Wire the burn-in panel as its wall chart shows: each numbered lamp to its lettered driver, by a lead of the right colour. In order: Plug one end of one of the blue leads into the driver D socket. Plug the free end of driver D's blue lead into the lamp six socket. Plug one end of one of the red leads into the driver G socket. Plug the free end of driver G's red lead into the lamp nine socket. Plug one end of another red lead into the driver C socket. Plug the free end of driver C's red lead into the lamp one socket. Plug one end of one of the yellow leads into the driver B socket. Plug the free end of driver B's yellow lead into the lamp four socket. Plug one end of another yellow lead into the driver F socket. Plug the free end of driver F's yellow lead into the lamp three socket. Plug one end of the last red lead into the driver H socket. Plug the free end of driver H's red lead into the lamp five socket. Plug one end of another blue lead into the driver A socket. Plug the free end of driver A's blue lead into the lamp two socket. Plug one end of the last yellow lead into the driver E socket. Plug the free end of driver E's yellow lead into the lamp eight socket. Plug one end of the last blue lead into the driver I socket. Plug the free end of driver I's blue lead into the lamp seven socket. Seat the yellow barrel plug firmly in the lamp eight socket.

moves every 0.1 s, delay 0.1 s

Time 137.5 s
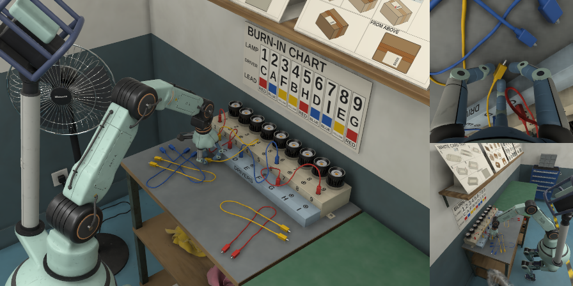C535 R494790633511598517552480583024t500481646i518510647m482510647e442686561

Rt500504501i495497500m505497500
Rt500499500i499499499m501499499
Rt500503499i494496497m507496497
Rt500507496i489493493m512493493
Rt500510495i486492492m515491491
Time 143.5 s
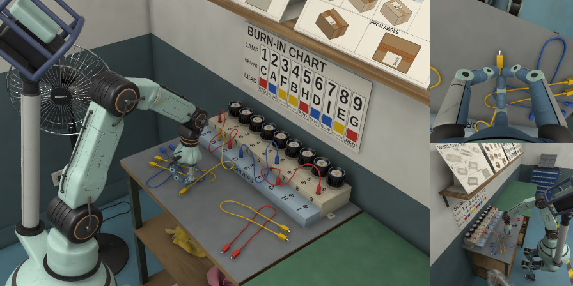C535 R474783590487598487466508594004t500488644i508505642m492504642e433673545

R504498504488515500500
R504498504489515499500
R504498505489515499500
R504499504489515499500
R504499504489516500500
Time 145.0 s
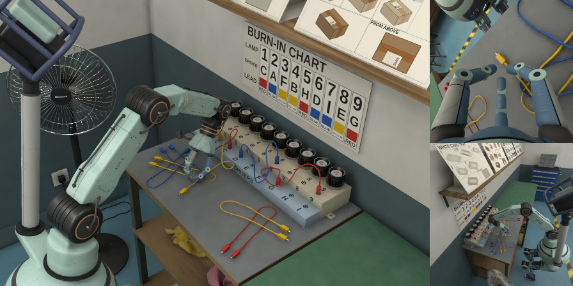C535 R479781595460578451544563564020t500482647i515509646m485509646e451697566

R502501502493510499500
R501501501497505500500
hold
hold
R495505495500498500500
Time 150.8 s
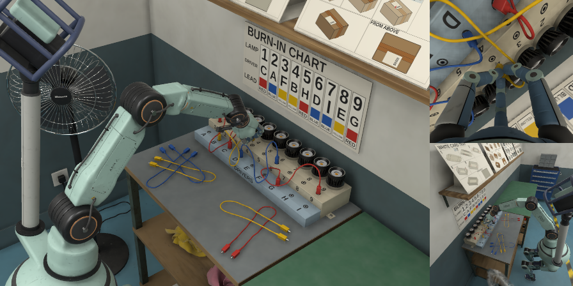C535 R534765633531578554539437567004t500496644i512505646m489505646e450684551

Rt500505497
hold
R499502500501500499500t500505498m528493481
R499505499502500498500
R499506498502500498500t500504498
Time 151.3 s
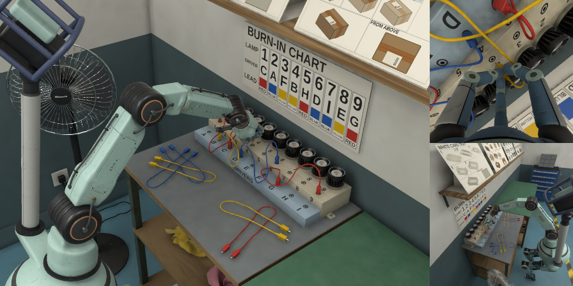C535 R534766633532577555538436567004t500495644i512505646m489505646e449684550

R499506499
R500505500i472494482
R500505500
R500504500
R500503500t500503499
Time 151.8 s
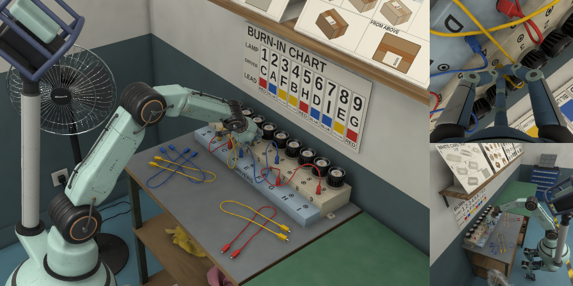C535 R533769633533576556537435566004t500495644i512505646m489505646e450684550

R500503500
hold
R500502500500500500500i471494481
Rm529493480
hold
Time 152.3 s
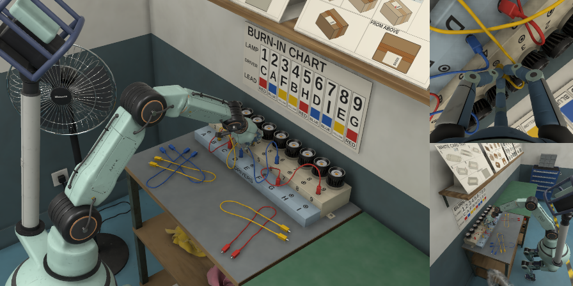C535 R533769632533575557537434566004t500495644i512505646m489505646e450684550

R500504501t500502499
R500507501
R501509500500497500500t500513491i476488484m523488484
R502511500500490501500
R503512500499485501500
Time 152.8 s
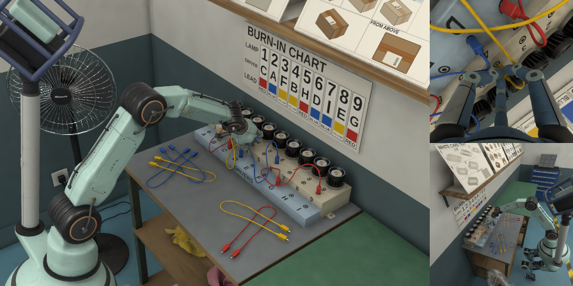C535 R533770632532575558534434567004t500497643i512506646m488505646e451685550

R503513500499484500500t500511493
R503511501500487500500m524488484
R502509501500493501500
R502506502
R501502502
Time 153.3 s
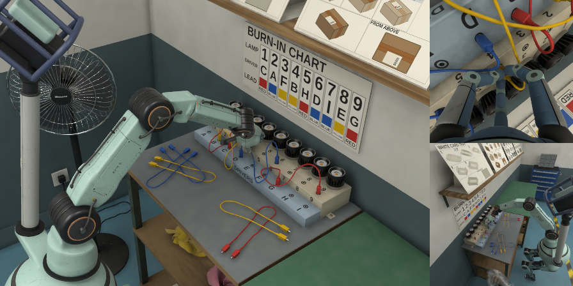C535 R534772632519575563520434572003t500498642i512507646m488505646e455689550

R501500502
hold
R501501501
hold
hold
Rt500506496i487494493m513494493
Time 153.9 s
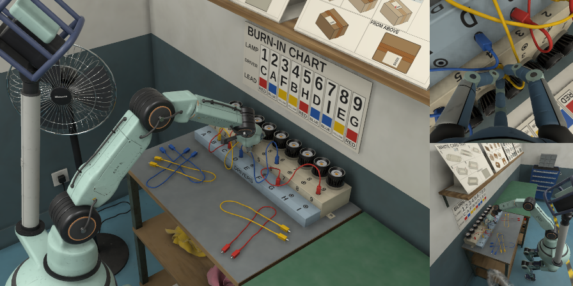C535 R534771632518575563520434573003t500497643i512505646m488504646e455689550

Rt500500501i499500500m501500500
Rt500498500i502501500m498501500
Rt500496500i503502500m497502500
Rt500495500i503502500m497502500
hold
Ri501500500m500500499
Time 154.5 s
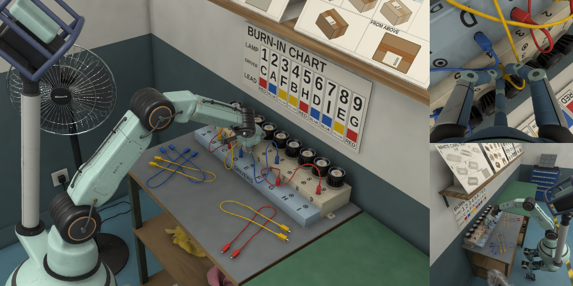C535 R534771632518575563520434573012t500492643i516508646m485506646e456689550

Rt500494502i499500500m500501500
R500497499t500493502m500502500
R499493496t500493502i499501500m500502501
R499488493498499499500m500502501
R500485489494496498500t500497501
R501484484489493497500
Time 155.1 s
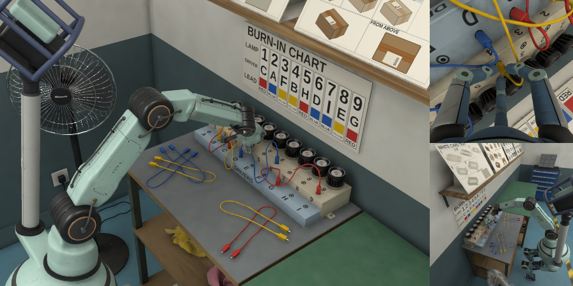C535 R534768630518577562518436574019t500484646i515509646m484509647e454687549

R502485478486491496500
R503487473485491496500
R504490469484490496500
R505493467484490495500
R506496466484490495500
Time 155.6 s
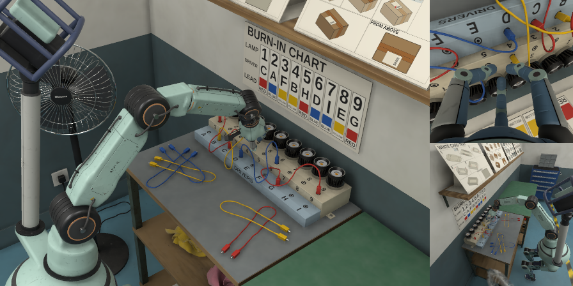C535 R535761616516589542500457590020t500482646i515509646m485509647e452684546

R506498464484490495500
R506501465484490495500
R505503465483489495500
R505504465483490496500
R506505465484490496500
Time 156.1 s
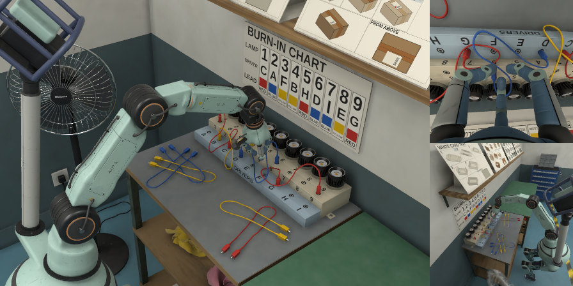C535 R539761596519596518479486597020t500482646i515509646m485509647e452683544

R506507466484490495500
R506509466483490495500
R505509467484490495500
R505510466484489495500
R505511467484490495500
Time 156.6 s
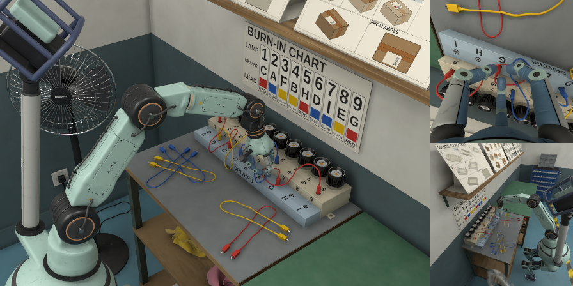C535 R542765576527596494461517591020t500482646i515509646m485509647e450681542

R506514467484490495500
R506515468484490495500
R505516470484490495500
R504516473484490495500
R504517476484490495500
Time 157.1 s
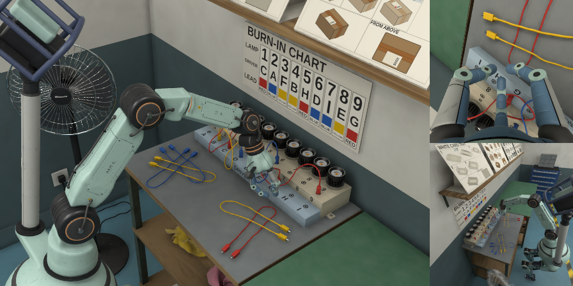C535 R546773558539588473448546572020t500482646i515509646m485509647e450681542

R503517480484490495500
R501516485485491495500
R501514489488492496500
R501510494492495497500
R500505498
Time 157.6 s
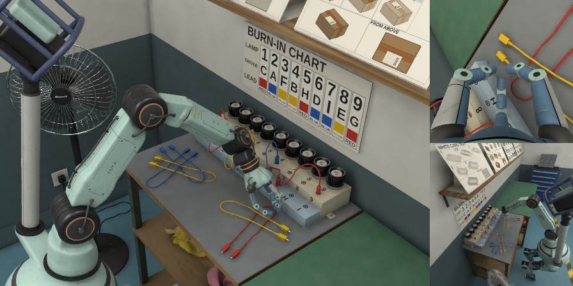C535 R548781549551575459442566549020t500482646i515509646m485509647e452683544

hold
hold
R505505495500501500500
R511510490500502500500
R514513488500503501500
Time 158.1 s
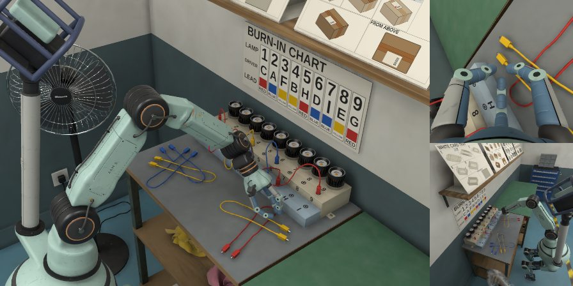C535 R549783547552574458443567548020t500482646i515509646m485509647e454685544

R513514489500504501500
R509514492
R505514495499501500500
R503511497
R501508499
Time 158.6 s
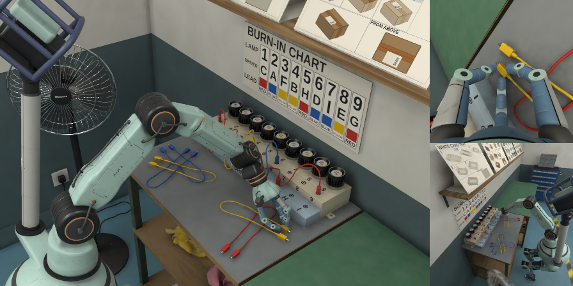C535 R554790543549574455445567550019t500482646i515509646m485508646e460690544

hold
Ri500503501m499503501
R501503499t500504500i497501501m503501501
hold
Rt500504500i496501501m504501501
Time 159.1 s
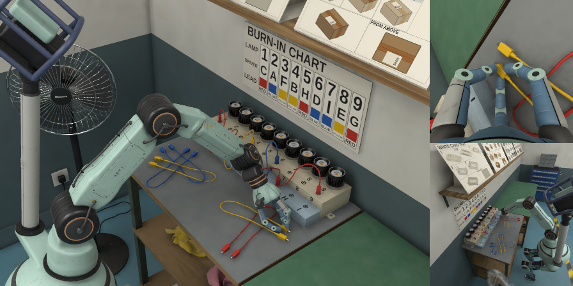C535 R554791543550574455445567550014t500485646i514505646m487505646e461690545

Rt500504501i501504501m499504501
Rt500504500
Rt500505500
R500503499t500503498i495500498m505500498
Rt500510494i486494493m514494493
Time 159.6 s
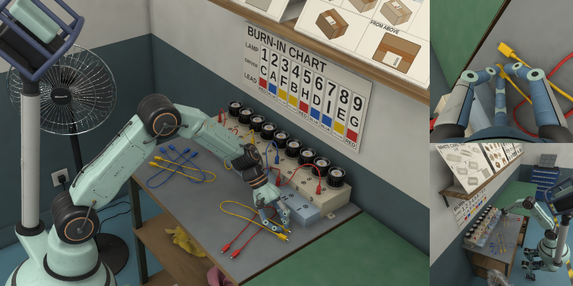C535 R554791543550574455445567550011t500490647i514506646m487505646e461690545

Rt500516490i478489486m522489486
Rt500517490i476489485m524489485
hold
Ri477491486m523491486
hold
Rt500515491m523491485
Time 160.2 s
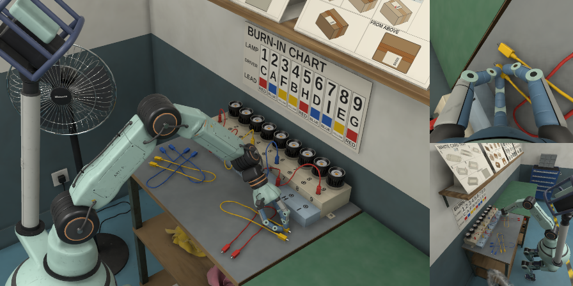C535 R554791542550574455445567549006t500492645i512504645m488503645e461690545

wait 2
Ri476491485
R499501500
R498498500501501500500
R496495501503503500500t500514492i476492485m524492485
R495490502508506501500
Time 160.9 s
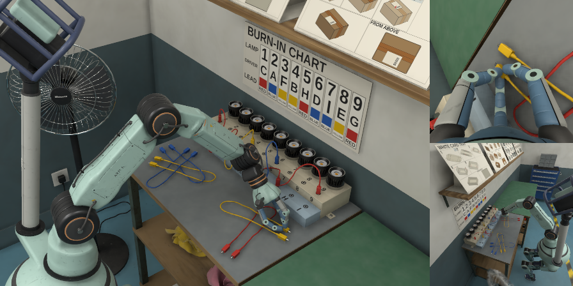C535 R554790543549575455446567552004t500494644i512504645m488504645e460689544

R495486503512509501500t500510494i475491484m525491484
R494485504514511501500
R493483507515512501500
R492481509515512502500
R492481512515512502500t500509495i474492484m526492483
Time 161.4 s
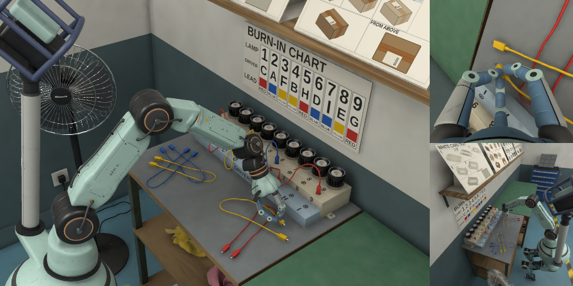C535 R550781546540586467458549576004t500495643i512504645m488504645e455684540

R492480515515512501500
R492481518515512501500
R492481521515513501500i473492483
R492483522515513502500t500508495
R493485523516512502500m526492483
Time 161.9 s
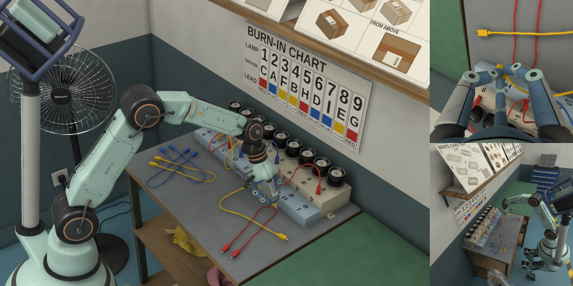C535 R545771557532593484478524594004t500495643i512504645m489504645e450679538

R494487524516512501500i473493483m526493483
R494490525515512501500t500508496
R495491526515512501500t500507496i474493483
R496492526515512501500
R496494528516513501500
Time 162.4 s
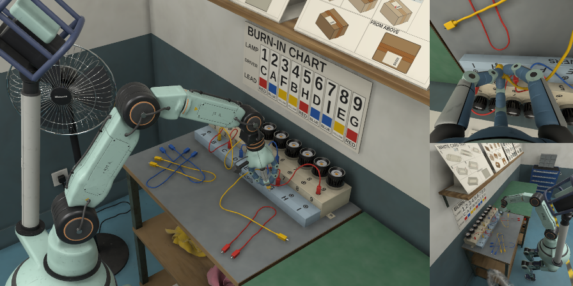C535 R542766571529596504500496600004t500495644i512505645m489504645e447677538

R497497528516512501500i473493483
R498499527516512501500t500506497
R498501527515512501500i473494483
R499504526515512501500
R500507524516512501500t500506497m527493483
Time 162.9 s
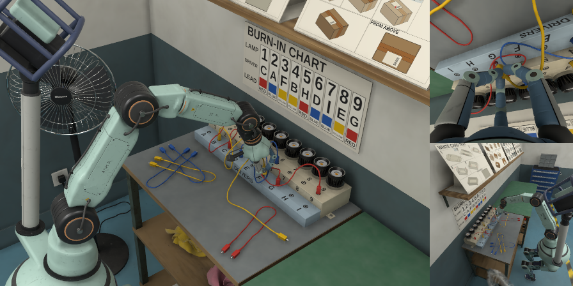C535 R541765587531592525523468592004t500495644i512505645m489504645e447677539

R501508520516512501500
R502510517516512501500t500505497m527493482
R502511514515512501500
R503511511515512501500i472494482
R503510507514511500500t500513492i477489485m523489485
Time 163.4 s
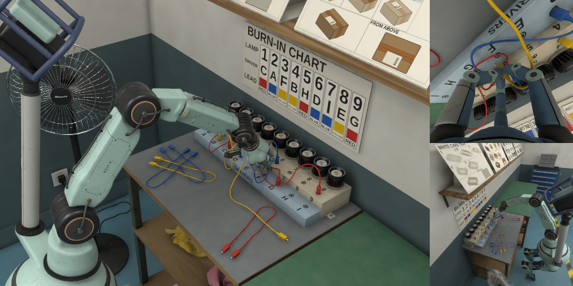C535 R542771597536583542543445571004t500495644i512505645m489505645e448678539

R502508503512509500500
R501506502508507500500
hold
R500501501
hold
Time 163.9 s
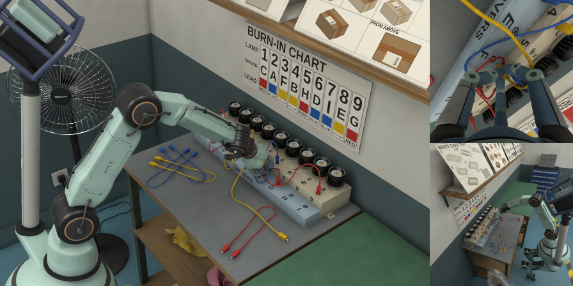C535 R543773598541578548550437559004t500496643i512504645m488504645e449679539

hold
R499503499502500500500
R498506499503500499500
R499507499
R500506499
R500505499
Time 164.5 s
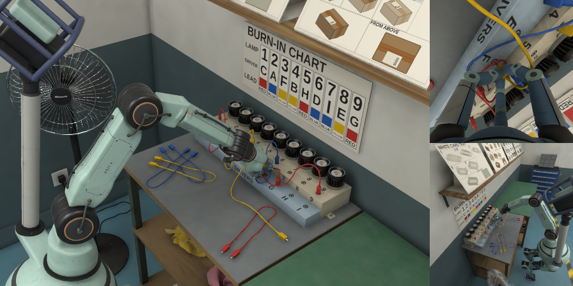C535 R542776598542576550549435558004t500496643i512504645m488504645e449679539

R500504500
R500503500
R500503500
hold
hold
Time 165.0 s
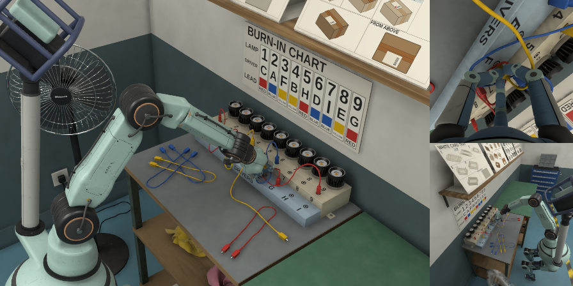C535 R542777597542576550549435557003t500497643i512504645m488504646e450680539

hold
R500505501
R501508502499499500500
R502509501500493500500
R502511500500487500500
R503512500500484500500
